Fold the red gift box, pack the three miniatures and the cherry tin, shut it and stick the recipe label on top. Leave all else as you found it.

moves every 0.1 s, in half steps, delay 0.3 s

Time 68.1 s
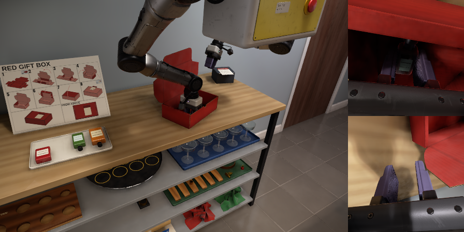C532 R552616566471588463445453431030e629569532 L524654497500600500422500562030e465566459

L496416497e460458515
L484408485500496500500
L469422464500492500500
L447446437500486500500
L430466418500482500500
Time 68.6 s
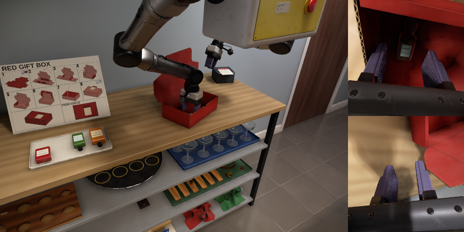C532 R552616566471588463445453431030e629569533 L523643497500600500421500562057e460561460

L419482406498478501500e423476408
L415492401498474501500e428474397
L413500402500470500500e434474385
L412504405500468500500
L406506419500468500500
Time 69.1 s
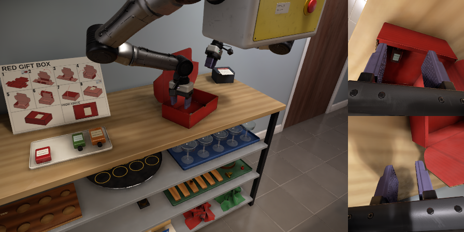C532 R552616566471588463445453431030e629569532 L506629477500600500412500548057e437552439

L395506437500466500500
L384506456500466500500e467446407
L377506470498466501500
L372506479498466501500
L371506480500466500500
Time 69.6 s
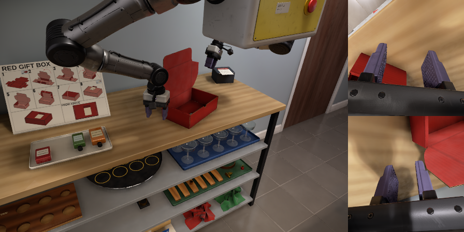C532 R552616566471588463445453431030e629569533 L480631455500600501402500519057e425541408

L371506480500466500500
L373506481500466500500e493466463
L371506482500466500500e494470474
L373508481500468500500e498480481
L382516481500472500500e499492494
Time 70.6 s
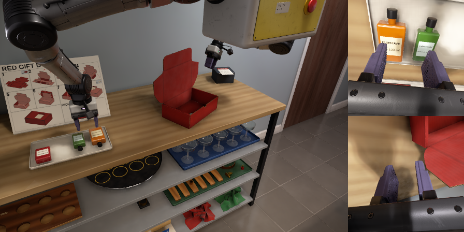C532 R552616566471588463445453431030e629569532 L413637444500600500408500461057e421529392

hold
hold
hold
hold
L499520507
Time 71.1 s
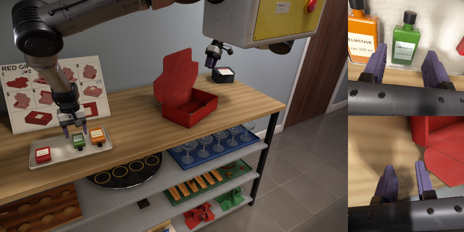C532 R552616566471588463445453431030e629569533 L406643443500600500409501459057e422532395

L497540512500498500500
L499546512
L500540504
L500524500
hold
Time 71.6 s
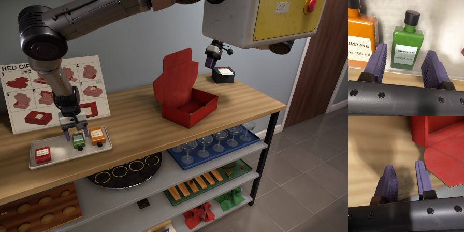C532 R552616566471588463445453431030e629569533 L406648445500600500409501458057e423536398

hold
hold
L498502501500498500480
L498504501
hold
L502502499
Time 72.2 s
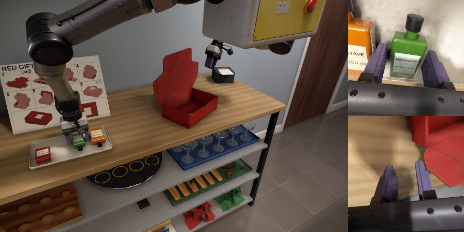C532 R552616566471588463445453431030e629569533 L405653445500600500409500458057e424540401

hold
L500500500
L500492500
L503478501
L509448500e484456476
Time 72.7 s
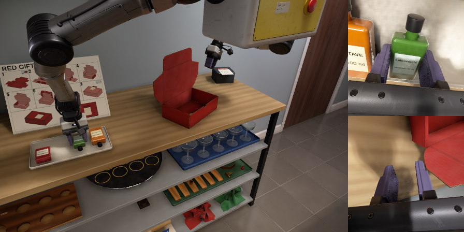C532 R552616566471588463445453431030e629569533 L405653445500600500410500457046e424541401

L521422499
L551422500
L581438503500496500500
L607462511500492500500
L619478516499490498500
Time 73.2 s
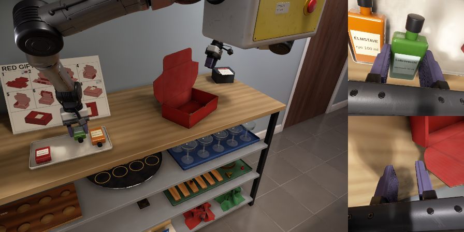C532 R552616566471588463446453431030e629569533 L411639445500600500410500457046e421530393

L627488519499488498500
L629492520500488500500e503524525
L628494521500488500500
L626492522499488498500
L629494520499488498500
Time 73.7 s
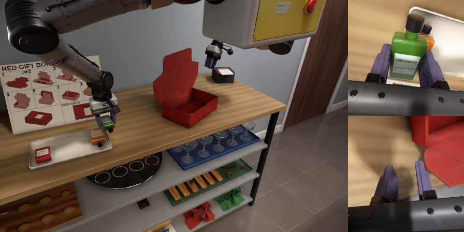C532 R552616566471588463445453431030e629569533 L440633448500600500414500450046e421530391

L629494520500488500500
L624494527500486500500e526558563
L619492536502486499500e533560573
L608492555502488499500e540560583
L598494571499490498500e547558593
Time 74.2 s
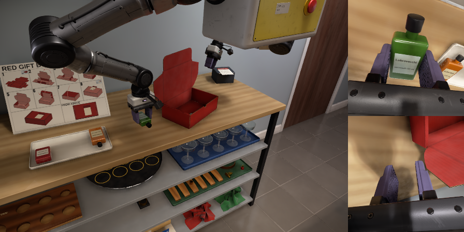C532 R552616566471588463445453431030e629569533 L475631454500600500420500440046e425542402

L585496590499490498500e553548601
L576496603500488500500
L566498610500488500500
L559502614500490500500
L552504617502490499500e566514592
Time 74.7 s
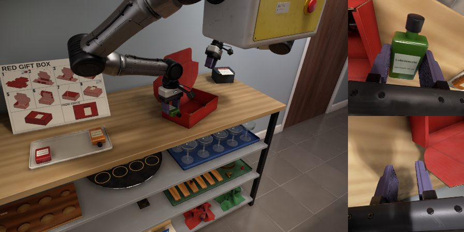C532 R552616566471588463445453431030e629569533 L504629476500600500428500431046e440560432

L549508616502488499500e569508589
L542516606502490499500
L534526590502492499500
L519546562500494500500
L505564538
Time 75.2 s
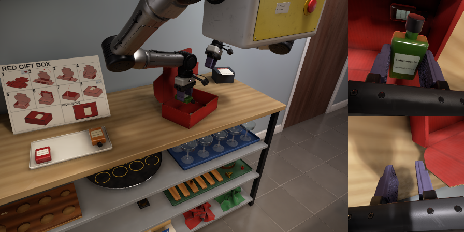C532 R552616567471588463445453431030e629569533 L518632507500600500436500423046e459564455

L495574518
L494572505e530520499
L493554499503500501500e520512499
L496532497
R500500500 L497516499
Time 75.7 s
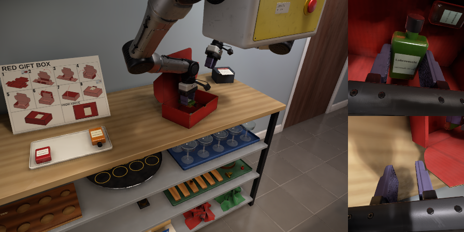C532 R552616566471588463445453431030e629569533 L521647517501600499438500422046e470569460

L497508499
L500504500
hold
hold
hold
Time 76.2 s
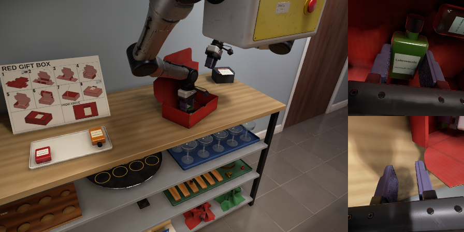C532 R552616566471588463445453431030e629569533 L520653517500600500438500422046e474571460

L500500500500500500523
hold
L500500500
hold
L500494500
L500482500
L501448497
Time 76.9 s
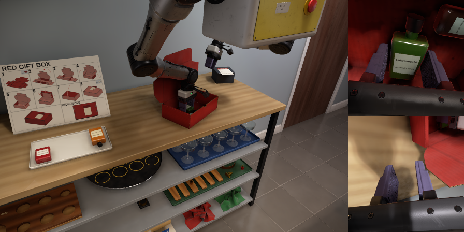C532 R552616566471588463445453431030e629569533 L520654517500600500438500422063e474571460

L503416492
L497412475498502501500
L489424454498504501500e440474482
L473450426500506500500e432480460
L460472404500508500500e428486437
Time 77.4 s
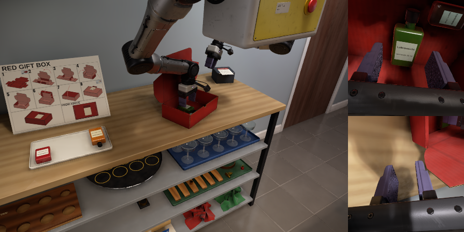C532 R552616566471588463445453431030e629569532 L521640516500600501438501422069e466567459

L454486385498510501500e427488422
L452492381497510499500e430486414
L448496383497512499500e434482408
L440498385498512501500e436476404
L432502391500512500500e440466402
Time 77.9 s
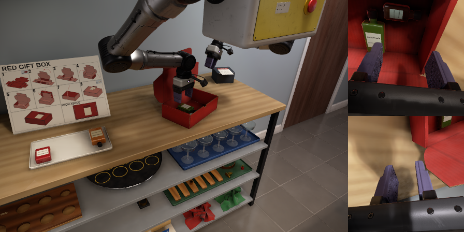C532 R552616566471588463445453431030e629569533 L512630492500600501432500426069e447562442

L423504399500514500500e442456402
L412506418498516501500e449448407
L401508437498516501500e455442415
L389508458500514500500e461436428
L380508476500514500500
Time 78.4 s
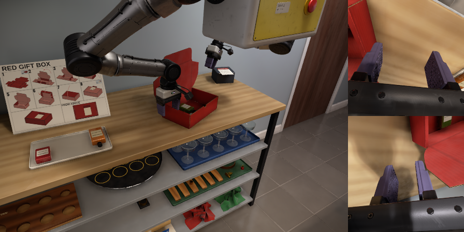C532 R552616566471588463445453431030e629569533 L493630463500600501424500435069e431552415

L374508487500514500500
L373508490500516500500
L373508490500516500500
L374508492498514501500
L383516492500512500500e492474493
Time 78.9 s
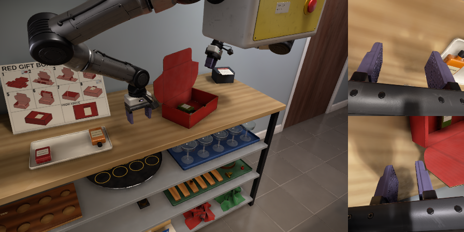C532 R552616566471588463445453431030e629569532 L461632454500600500415500447069e423536399

L396526492500510500500
L414542492501508502500
L434550496
L465534497
L488512499
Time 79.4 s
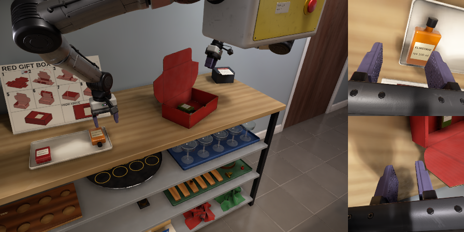C532 R552616566471588463445453431030e629569532 L430637452500600500410500457069e421532397

hold
hold
hold
hold
L501520506
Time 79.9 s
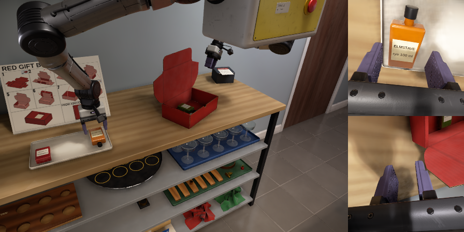C532 R552616566471588463445453431030e629569533 L423643451500600500409500458069e422534399

L499540512
L501546511
L498540505
L498522501
hold
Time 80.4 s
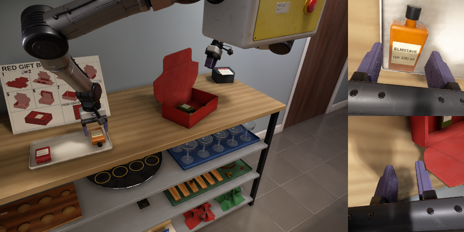C532 R552616566471588463445453431030e629569532 L423649453500600500409500458069e423539403

hold
L498500501
hold
L500500500500500500479
L500502500
L500504500
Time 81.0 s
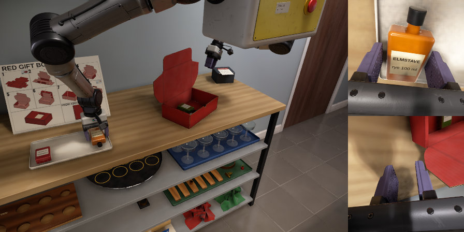C532 R552616566471588463445453431030e629569533 L423653453500600500409500458069e424541404

hold
L500502500
hold
L500500500
L500492500
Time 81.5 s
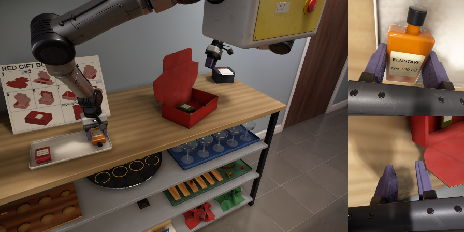C532 R552616566471588463445453431030e629569533 L423653453500600500409500458056e424541405

L502478499
L508448498e486464480
L521422497e483452468
L549422496499496498500e487458464
L581438497499494498500e493474472
L607458502500492500500e500496491
